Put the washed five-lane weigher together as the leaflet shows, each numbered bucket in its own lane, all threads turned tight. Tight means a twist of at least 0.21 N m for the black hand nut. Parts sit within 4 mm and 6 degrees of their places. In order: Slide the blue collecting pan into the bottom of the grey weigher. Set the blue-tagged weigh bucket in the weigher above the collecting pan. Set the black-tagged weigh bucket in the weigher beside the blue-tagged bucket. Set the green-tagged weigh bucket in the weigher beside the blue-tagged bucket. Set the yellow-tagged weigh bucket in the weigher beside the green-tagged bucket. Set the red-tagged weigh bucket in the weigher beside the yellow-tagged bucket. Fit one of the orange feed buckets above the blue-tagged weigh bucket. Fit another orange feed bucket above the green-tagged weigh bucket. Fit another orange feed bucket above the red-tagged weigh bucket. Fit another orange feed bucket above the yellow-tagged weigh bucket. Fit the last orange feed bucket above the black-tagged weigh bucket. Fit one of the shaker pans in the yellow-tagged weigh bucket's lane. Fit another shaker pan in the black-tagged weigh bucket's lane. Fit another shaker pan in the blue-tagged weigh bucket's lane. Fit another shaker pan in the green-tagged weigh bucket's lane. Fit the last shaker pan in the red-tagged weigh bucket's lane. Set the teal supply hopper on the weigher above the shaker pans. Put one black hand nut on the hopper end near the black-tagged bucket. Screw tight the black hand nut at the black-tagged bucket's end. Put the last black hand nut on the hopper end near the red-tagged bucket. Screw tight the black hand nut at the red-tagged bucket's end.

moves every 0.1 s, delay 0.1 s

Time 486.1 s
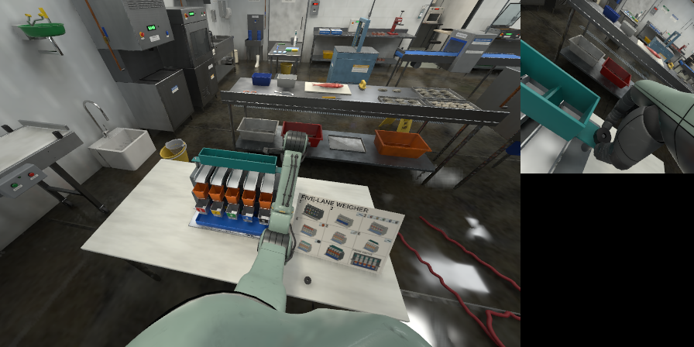C545 R534641402500600500519500598013t519533649i522576650m509554584r487551575e516640309 E467545

Rt499496500i501503500
Rt494498500i507501500
Rt487503500i513497500
Rt483508500i515493500
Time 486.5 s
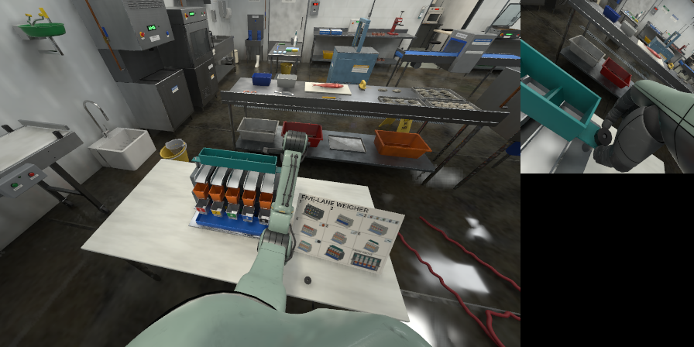C545 R534640402500600500519500598018t516529649i525579650m509554584r487551575e516640309 E467545

Rt487510499i511491499
Rt496510499i503491499
Rt506512499i496488497
Rt511513499i493486496
